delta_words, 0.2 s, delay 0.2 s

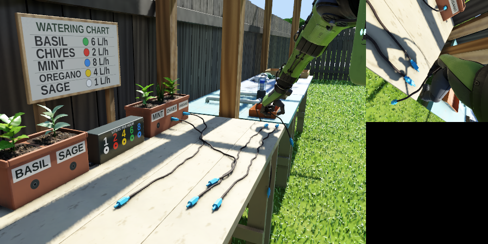R 427 324 1298, 40 87 29, -85 23 47, 13, tips 17 27 107, 17 67 108, 6 44 74, -10 40 66. Base. Camera 370, 0 26 96, 100 0 0

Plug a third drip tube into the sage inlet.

R right 5 away 1 tipaway 0 close 1t500500500i499500501m500500501r500500500 B518500523
